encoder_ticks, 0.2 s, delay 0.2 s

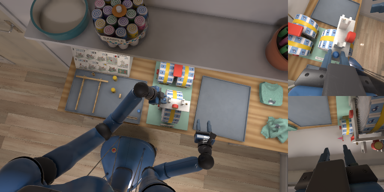R joints 59 -8 134 47 -86 132, 411 -448 303, 87 -2 -50, -2 100 -8, 46. L joints -36 32 92 26 -98 -38, 505 -209 295, 6 -57 -82, -99 -11 1, 29. Torso joints 837. Base. Camera 278 -134 1312, 22 4 -98, 18 -98 0
2719,1962,3570,2587,1074,3547,46,1641,2411,3093,2341,937,1614,29,837,0,0,2048

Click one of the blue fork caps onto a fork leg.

2719,1962,3570,2587,1074,3547,46,1639,2416,3095,2340,931,1618,36,837,0,0,2048
